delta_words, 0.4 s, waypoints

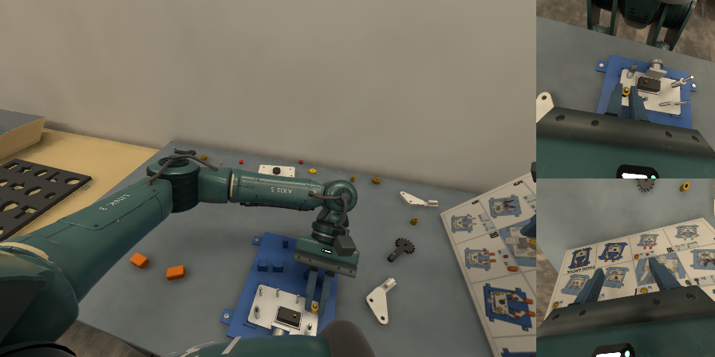R 452 319 194, -1 100 -1, 29 1 96, 77. L 88 446 161, -21 71 -68, -95 0 30, 13. Base. Head 17 40. Camera 487, 0 64 76, 100 0 0

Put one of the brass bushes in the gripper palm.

R tipleft 1 L right 1 down 7 away 1 tipaway 0 close 13 B500500500 E499500
